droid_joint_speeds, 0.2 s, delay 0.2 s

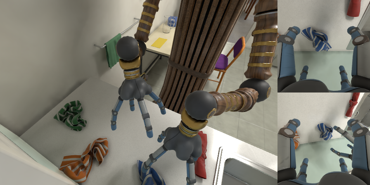R joints 5 26 -32 106 27 -99 -20, 689 65 1191, 27 40 -88, 46 75 48, 195, tips 0 -110 179, 110 0 179, 0 110 179, -110 0 179. L joints 46 32 -62 103 21 -100 -13, 733 255 1118, 31 4 -95, -77 60 -22, 195, tips 0 110 179, 110 0 179, 0 -110 179, -110 0 179. Torso joints 637. Camera 936 250 1701, -53 -40 -75, -61 79 0

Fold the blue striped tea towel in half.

[0.28, 0.24, -0.43, -0.20, 0.04, 0.04, 0.16, 0.00, 0.000, 0.000, 0.000, 0.000, 0.000, 0.000, 0.000, 0.000, 0.000, 0.000, 0.000, 0.000, 0.00, 0.00, 0.00, 0.00, 0.00, 0.00, 0.00, 0.00, 0.000, 0.000, 0.000, 0.000, 0.000, 0.000, 0.000, 0.000, 0.000, 0.000, 0.000, 0.000, 0.003]
